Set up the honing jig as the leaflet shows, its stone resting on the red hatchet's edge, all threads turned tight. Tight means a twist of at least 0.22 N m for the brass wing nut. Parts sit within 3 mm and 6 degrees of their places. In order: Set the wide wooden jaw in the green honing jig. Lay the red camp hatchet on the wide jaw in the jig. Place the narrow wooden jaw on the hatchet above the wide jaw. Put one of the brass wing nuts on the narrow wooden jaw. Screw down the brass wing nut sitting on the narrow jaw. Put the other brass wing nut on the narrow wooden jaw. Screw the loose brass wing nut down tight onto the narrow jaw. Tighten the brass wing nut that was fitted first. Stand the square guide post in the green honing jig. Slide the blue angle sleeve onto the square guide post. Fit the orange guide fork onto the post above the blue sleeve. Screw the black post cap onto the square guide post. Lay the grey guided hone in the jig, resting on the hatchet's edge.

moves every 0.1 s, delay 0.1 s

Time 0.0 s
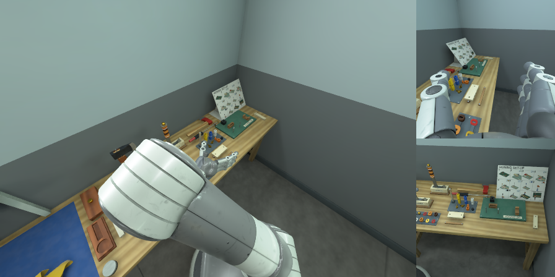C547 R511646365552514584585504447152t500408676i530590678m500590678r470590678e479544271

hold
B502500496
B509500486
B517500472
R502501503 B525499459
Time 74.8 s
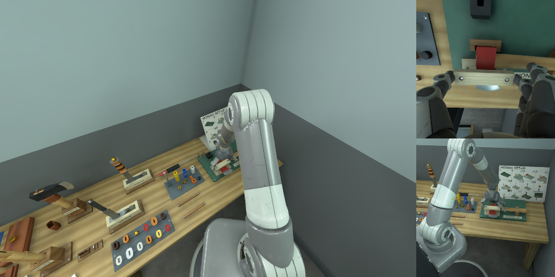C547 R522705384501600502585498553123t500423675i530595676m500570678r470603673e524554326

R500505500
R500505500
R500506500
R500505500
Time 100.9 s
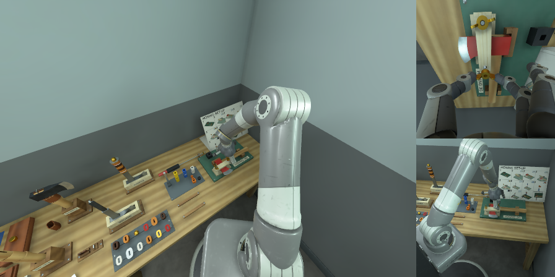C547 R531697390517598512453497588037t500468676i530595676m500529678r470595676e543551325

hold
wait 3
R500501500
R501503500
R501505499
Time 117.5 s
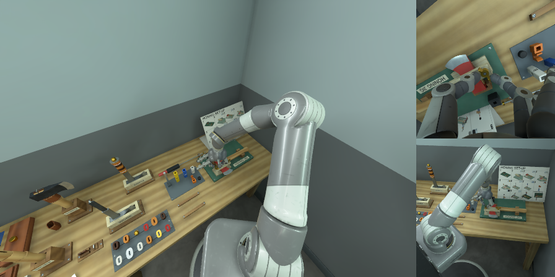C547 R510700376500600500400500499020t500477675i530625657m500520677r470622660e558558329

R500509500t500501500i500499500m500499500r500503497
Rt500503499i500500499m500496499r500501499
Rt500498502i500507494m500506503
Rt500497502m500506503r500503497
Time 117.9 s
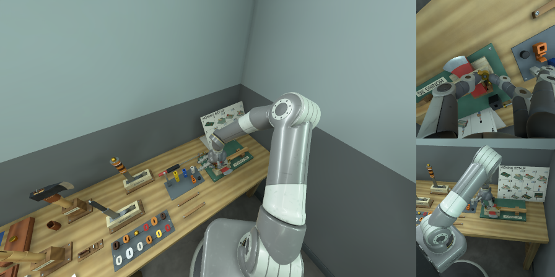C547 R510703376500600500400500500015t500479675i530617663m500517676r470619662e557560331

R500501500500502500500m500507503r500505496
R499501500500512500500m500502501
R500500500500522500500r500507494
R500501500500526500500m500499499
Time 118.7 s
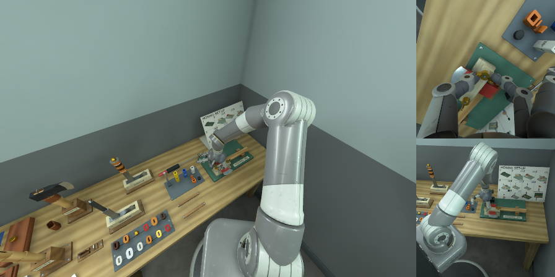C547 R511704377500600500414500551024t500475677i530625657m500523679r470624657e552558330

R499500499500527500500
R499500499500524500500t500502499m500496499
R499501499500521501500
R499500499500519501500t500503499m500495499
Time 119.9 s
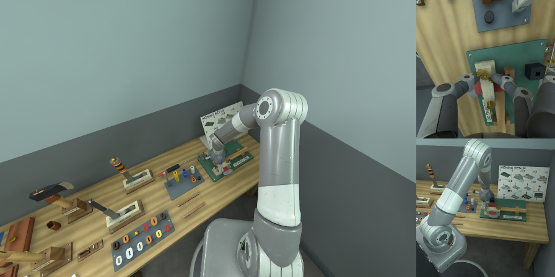C547 R511704377500600500466500594024t500475676i530625657m500523678r470625657e544555328

R498500499500516500500t500506499e497500499
R498500499500514500500t500504499m500493498r500499501
R498500499500510501500t500506498i500496503m500490497r500493506
R498500499500508500500i500492507
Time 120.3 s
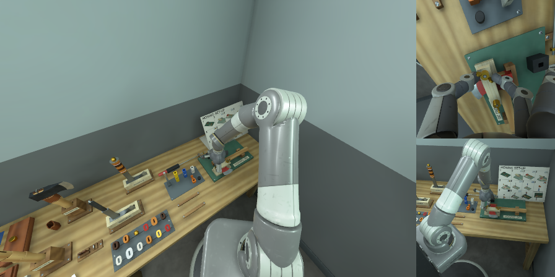C547 R511703377500600500484500599025t500475676i530624657m500523679r470624657e543555328

R498500499500508500500t500505498i500492507m500491497r500492506
R497500500500508500500i500492506r500492506
R497500500499508500500r500492506
R497500499499508500500t500506498i500496503m500490497r500492505
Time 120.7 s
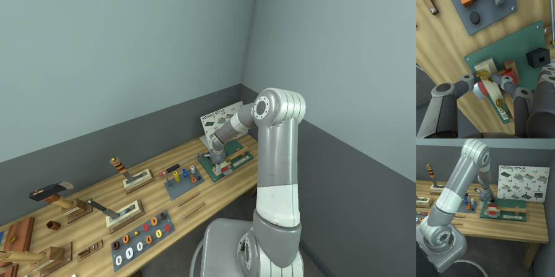C547 R511703377500600500493500600025t500475676i530615665m500523678r470615665e542554328

R498500499500508500500t500507498i500492505m500490497r500492505
R498500499500507500500i500492505m500488496r500492505
R498500500500507500500i500493505r500492505
R498500500500507500500t500507498i500493504r500492505
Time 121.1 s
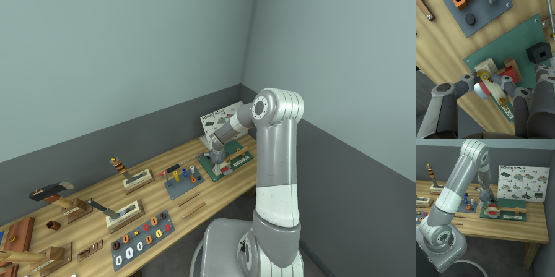C547 R511703377500600500501500600024t500476676i530608670m500523678r470606670e541554328

R498500500500508501500r500493503
R498500500500513501500i500499500
R498500500500516500500i500498501r500497501
R497500500500515500500i500497501r500497501
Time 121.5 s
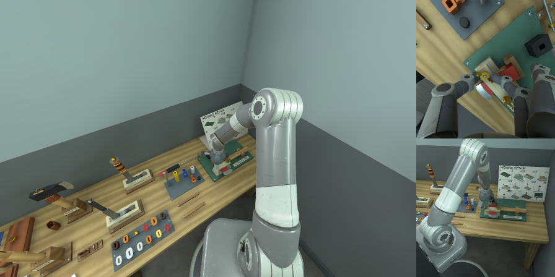C547 R511703377500600500517500598023t500476676i530602673m500522678r470597675e540554327

R497500500500512500500
R497500500500508500500
Ri500496501
hold
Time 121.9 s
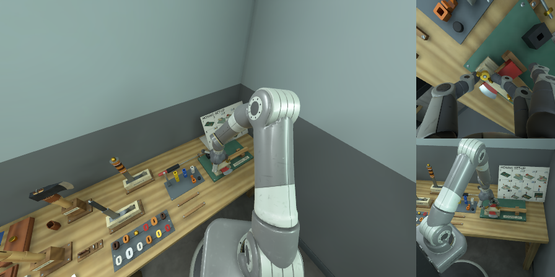C547 R511703376500600500530500595023t500476676i530598675m500522678r470595676e538553327

hold
hold
R498500500500509500500
R498500500500517500500
R497500500500519500500
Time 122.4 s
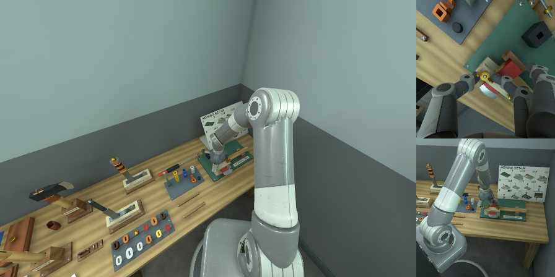C547 R511703376500600500535500594023t500476676i530595676m500523678r470595676e537553327

R497500500500519500500
R498500501500520500500
R498500500499520501500
R497500501499515501500
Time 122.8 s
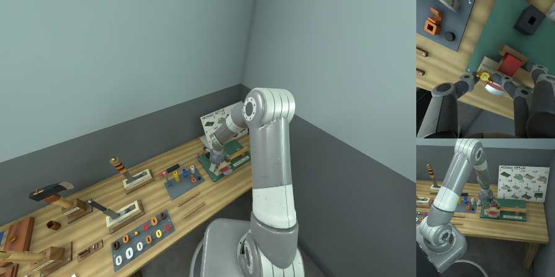C547 R511703376501600501557499582025t500475676i530595676m500523678r470602672e534552326

Ri500500501r500493504
hold
hold
hold
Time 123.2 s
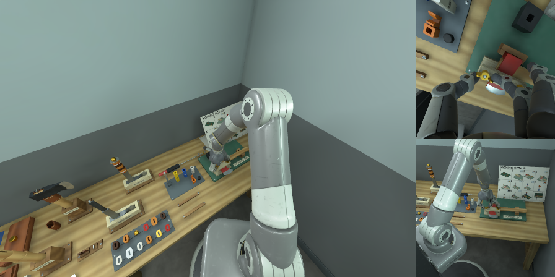C547 R511703376501600500559499581025t500475676i530595676m500523678r470602672e533552326

R498500501499504502500t500507498i500502499m500490497r500495503
R498499501499496502500t500504499i500514492m500494498r500505497
R498497501500491502500t500500499i500519489m500499499r500512493
R498494501500488501500t500498500i500525484m500501500r500522484
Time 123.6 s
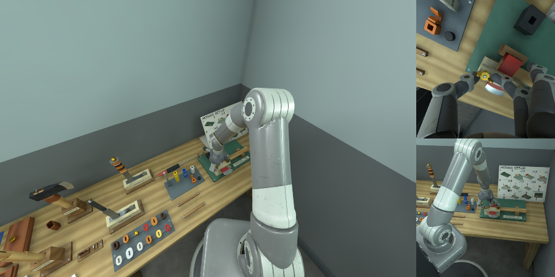C547 R511703376501600500553500585024t500475676i530598675m500523678r470602673e534552326

R498488501500489501500i500518487m500503500r500518487
R500485501499488501500i500512491r500512490e512493494
R501486500499481500500m500501500r500505496e514495496
R501490500500472500500
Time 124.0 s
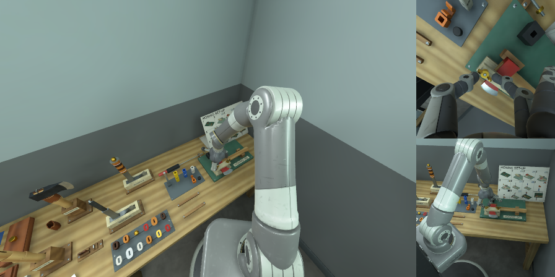C547 R511699377500600500535500594027t500474676i530621660m500524678r470623658e538550324

R499495500500462500500
R499498499500455500500
R500500500500453500500
R500500500500453500500
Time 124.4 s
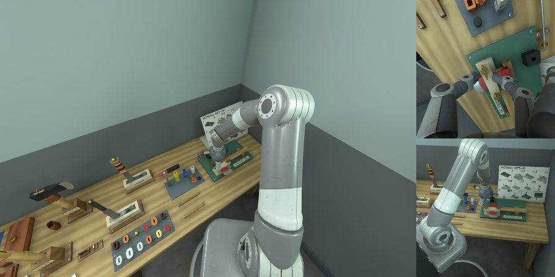C547 R511696377500600500489500599027t500474676i530624657m500524678r470625657e544550324

R500500500500452500500
R500500499500452500500
R500500499499452500500
R500500500500452500500e518509504
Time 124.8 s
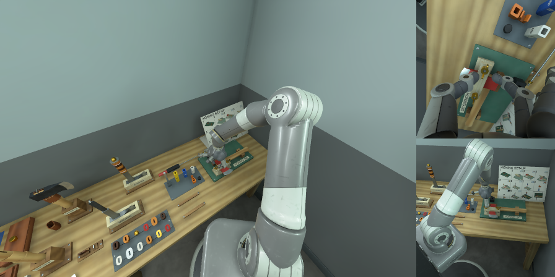C547 R511696376500600500419500558027t500474676i530625657m500524678r470625657e551553325

R500500500500453500500
R500500499500453500500
R500500500500452500500
R500500499500452500500
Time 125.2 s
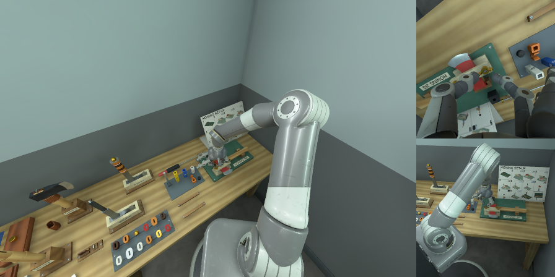C547 R510696376500600500401500488027t500474676i530625657m500524678r470625657e558556326

R500500500500452500500
R500500499500452500500
R501500500500452500500e514509503
R501500500500456500500t500501500
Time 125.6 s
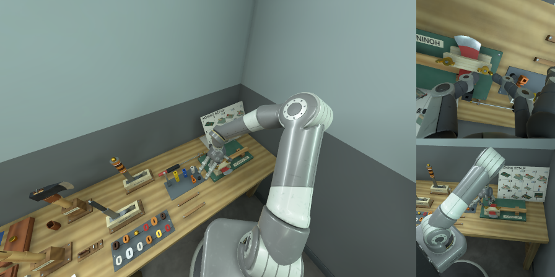C547 R510696376500600500435500424027t500474676i530625657m500524678r470625657e564559328

R500503500500471500500t500504499i500498502m500495499r500498502
R500505500500488500500t500501500i500501500m500499500r500501500
R500509500500497500500t500503499i500499501m500496499r500499501
R500512500t500500501i500500499m500501500r500501499
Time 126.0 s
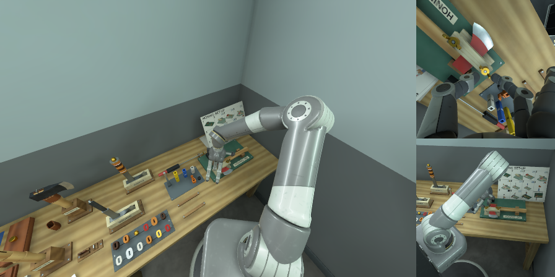C547 R511697376500600500476500403023t500476676i530624657m500522678r470624657e567562329

R500513500500503500500t500503499i500499501m500496499r500499501
R500511500500506500500t500499500i500502498m500501500r500502498
R500507500500508500500t500503499i500503497m500496499r500501499
R500504500500508500500t500499500i500503497m500502501r500502498
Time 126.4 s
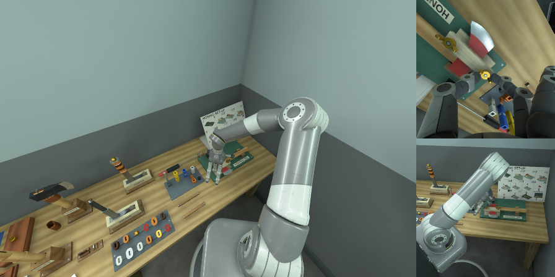C547 R511703376500600500472500404020t500477675i530622660m500520677r470623659e566565331

R500502500500505500500t500503500i500502498m500497500r500501499
Rt500505499i500499501m500493498r500498501
Rt500500501i500505496m500501501r500504496
Rr500505496
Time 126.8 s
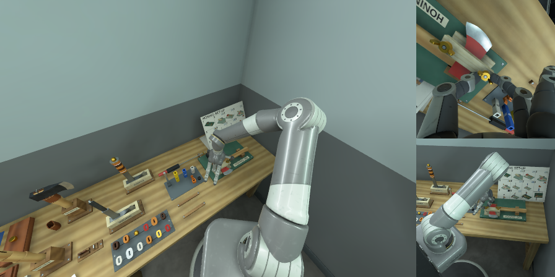C547 R511704376500600499465500406018t500478675i530620661m500519677r470620661e565565332

Rt500498501i500505496r500503497
Rr500505496
R500500500500502500500
R500500500500508500500t500498500
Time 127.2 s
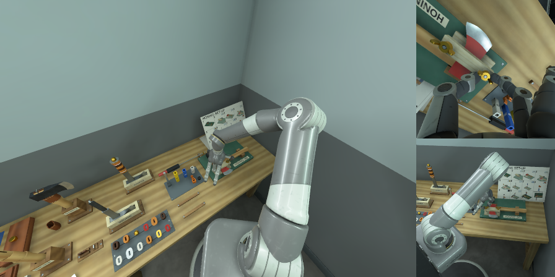C547 R511704376500600500465500406020t500477676i530624658m500521678r470622659e565565332

R500500500500514500500
R500500500500516500500
R500500500500516500500
R500500500500516500500
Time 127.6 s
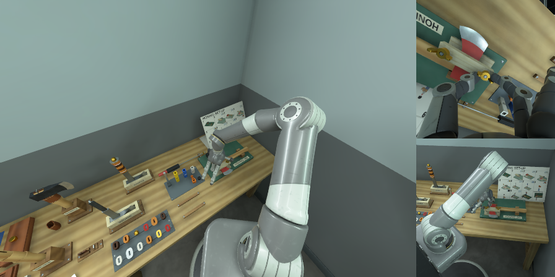C547 R511703376500600500449500414022t500476676i530625657m500522679r470625657e564564332

R500500500500516500500t500501500m500499499e499499500
R500500500500499500500m500498499
R500500500500493500500t500502499
Rt500503499m500498499
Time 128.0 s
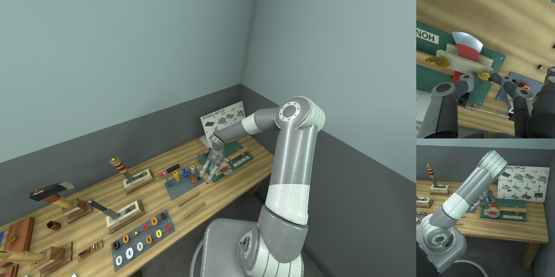C547 R511704376500600500436500423024t500474676i530625657m500522679r470625657e564564332

hold
hold
R500497500500495500500t500500499m500500499
R500493499500489500500t500501499m500499499
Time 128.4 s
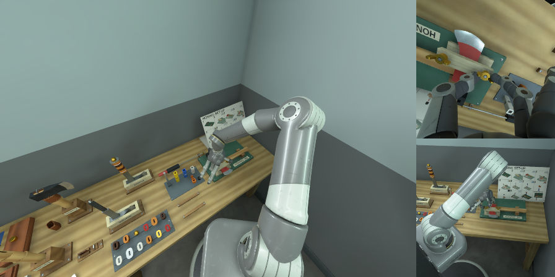C547 R511704376500600500441500419023t500475676i530625657m500522678r470625657e564564332

R496483497500490501500
R489475494499496502500t500501500
R476478486497510503500m500501500
R463485479496522505500t500499501m500501501
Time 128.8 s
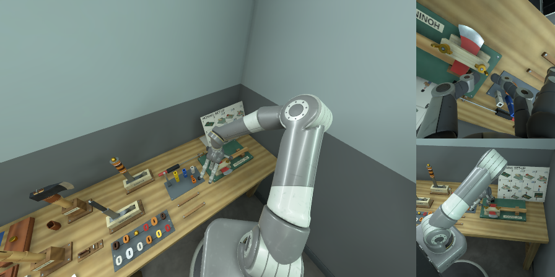C547 R508697375499600499451499413022t500476675i530625657m500522677r470625657e565561329

R456488475495526506500
R456488474495527506500
R456488475495527506500
R456489475495527506500
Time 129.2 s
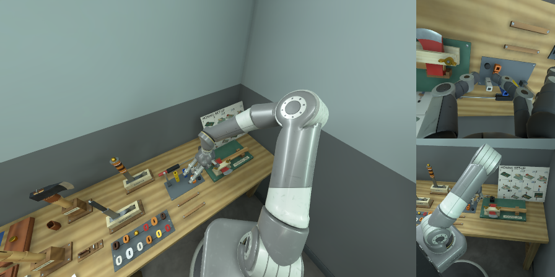C547 R490691364490599495423489437024t500475676i530625657m500523678r470625657e559556327

R457490475494529506500
R458492475494530506500
R461495477494531506500
R465498479494532505500
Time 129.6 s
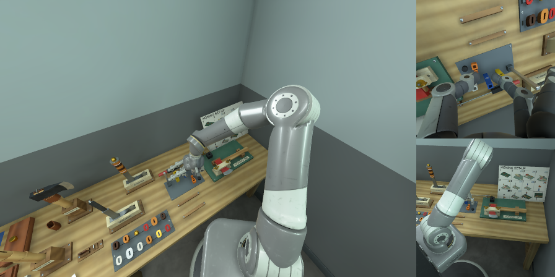C547 R468686352478597494404477484024t500475676i530625657m500523678r470625657e550552324

R469500481494532505500
R471500484495531505500
R474500486495532505500
R476500488495532505500
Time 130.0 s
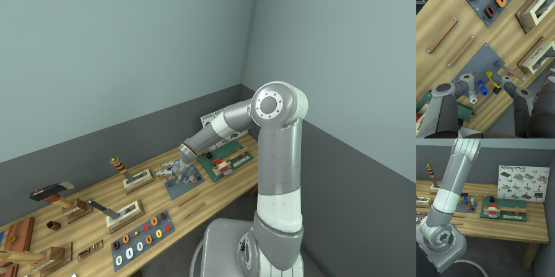C547 R454686345469595500410471533024t500475676i530625657m500523678r470625657e538547320

R478500489495532505500
R481499491495531506500
R484500493496529506500
R487500496497526505500
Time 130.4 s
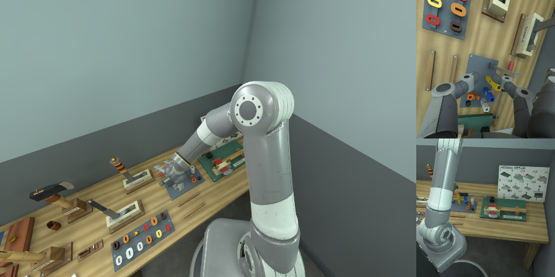C547 R445686340463593509439469573024t500475676i530625657m500523678r470625657e524542312

R488500497498525505500
R489500497498527506500
R490499498498528508500
R492500500498529509500
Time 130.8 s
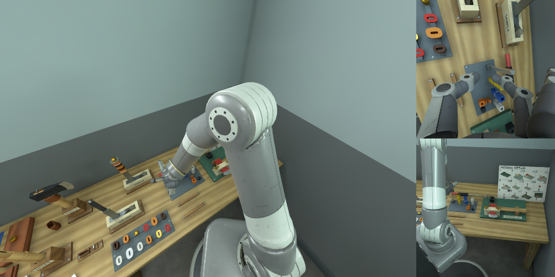C547 R440686339461590520477469592024t500475676i530625657m500523678r470625657e511539301

R493500502499530510500
R495500502499530512500
R497501502500529514500
R500502504500528515500
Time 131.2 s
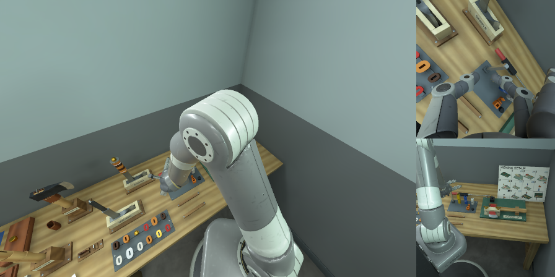C547 R437685341459584536526472593024t500475676i530625657m500523678r470625657e501538292

R501501505501528516500
R501501504501528516500
R500501504501528516500
R499502504500526515500
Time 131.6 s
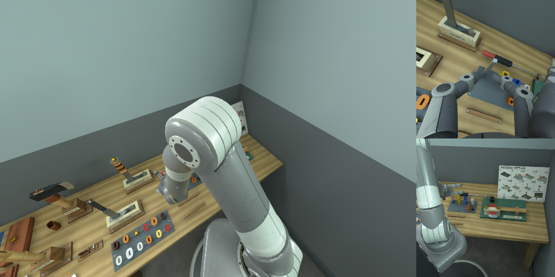C547 R437686343460573555568484572024t500475676i530625657m500523678r470625657e495541292

R499504506501522512500
R496508508501513507500
R495509509500506504500
R497505506
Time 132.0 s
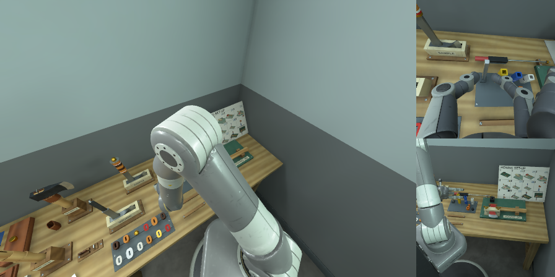C547 R436687346465567565586495551024t500475676i530625657m500523678r470625657e487546293

hold
R500499500
hold
hold
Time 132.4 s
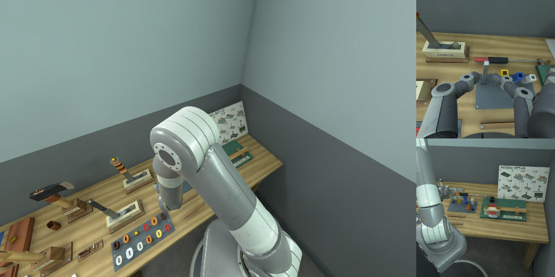C547 R435689347465567566587496549024t500475676i530625657m500523678r470625657e486548295

R500500500
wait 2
R498504504
R496509507501499500500
R495512510
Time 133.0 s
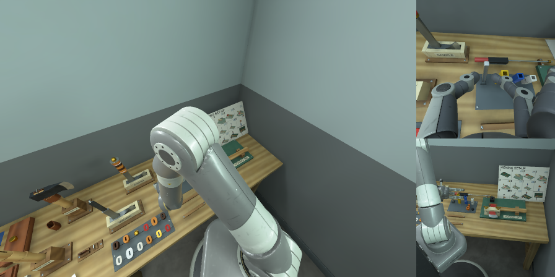C547 R435690348465567566587496550024t500475676i530625657m500523678r470625657e486548296

R495512511
R496510509500499500500
R497507507
R498504504500500500500
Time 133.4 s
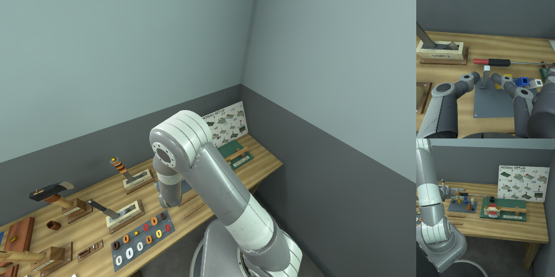C547 R433695352465566566586496551024t500475676i530625657m500523678r470625657e483553300

hold
hold
Rt500505500m500495500
Rt500506500
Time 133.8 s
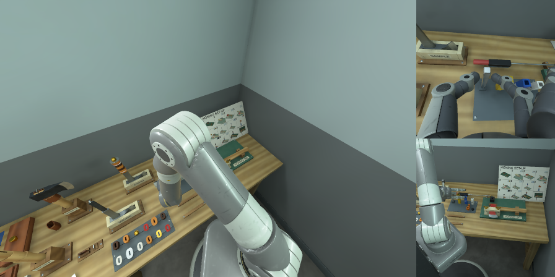C547 R432696354465566566586496551024t500475676i530625657m500523678r470625657e482555301

Rm500495500
Rt500506500m500494500
Rt500506500m500495500
Rt500506500m500494500
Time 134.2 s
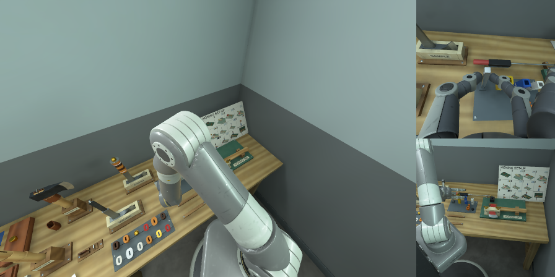C547 R432696354465566566586496551011t500482676i530625657m500516678r470625657e482554301

Rt500501499m500498499
Rt500506497i500496503m500488495r500497503
Rt500512494i500493506m500479490r500493506
Rt500517492i500493506m500474487
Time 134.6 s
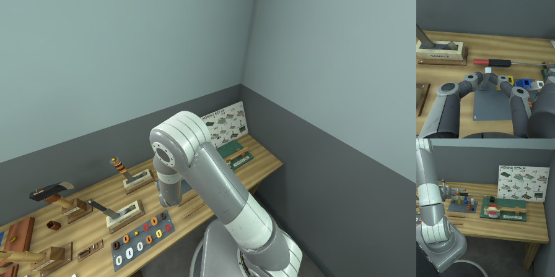C547 R432696353465566566586496551007t500483676i530623659m500514678r470624658e482554301

Ri500492506r500492506
Rt500517493i500492506r500492506
Rt500516493i500492506m500475488r500492506
Ri500492505r500492505
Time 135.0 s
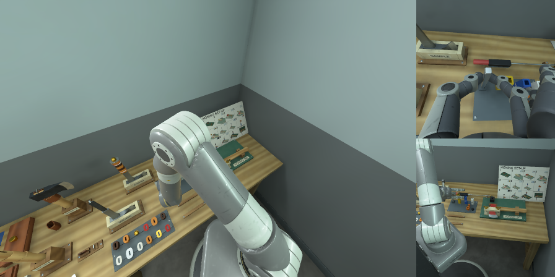C547 R432696354465566566586496551006t500484675i530614666m500514678r470614666e482554301

Ri500492505r500492505
R500498500i500492505r500492505
R500490500i500492505r500492505
R500481501i500492504r500493504
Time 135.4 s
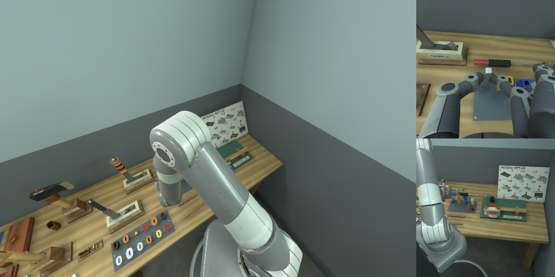C547 R432695353465566566586496551006t500484675i530604672m500514678r470605672e482554301

R499474509
R499473519
R504482532i500497501r500498501
R513492541
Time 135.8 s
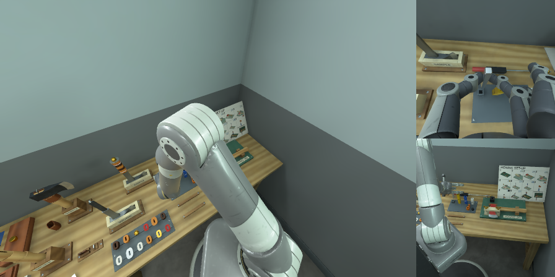C547 R432684360465566566586496551006t500484675i530597675m500513678r470599675e488547297

R525497541
R535497535
R539495532
R540495532
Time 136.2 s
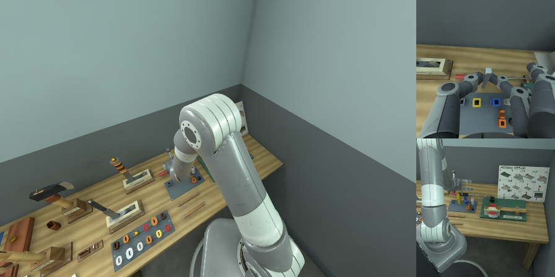C547 R444683376465566566586495551006t500484675i530595676m500513678r470598675e497546305

R539496532
R539496532500501500500
R540496532
R540496531
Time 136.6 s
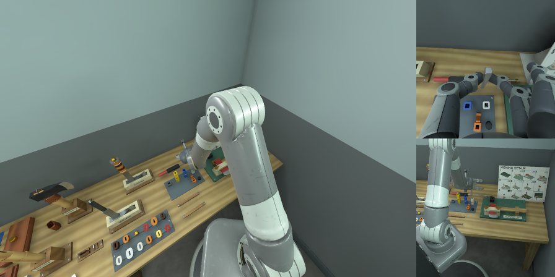C547 R461681391465567566586496550006t500484675i530595676m500513678r470598675e510545312

R541496529e530500510
R543495526e531500508
R545495522e535499507
R547496519e536500506
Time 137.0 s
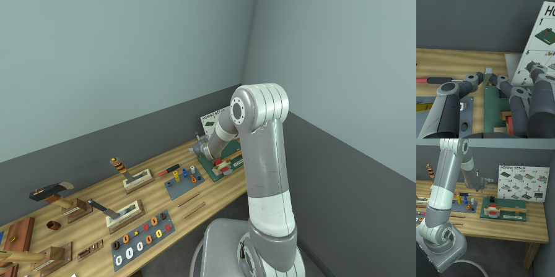C547 R480679403465567566586495550006t500484675i530595676m500513678r470598675e524545317

R544497516
R538499513
R525505508
R512511504
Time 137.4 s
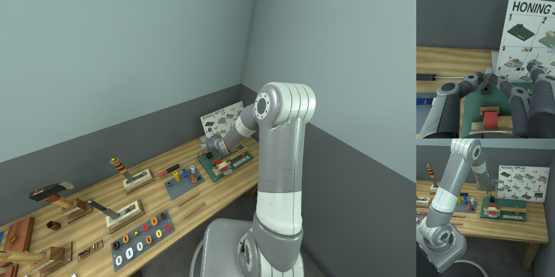C547 R498678410465567566587496550006t500485675i530595676m500514678r470598675e539546319

R504509501
hold
hold
R500499500
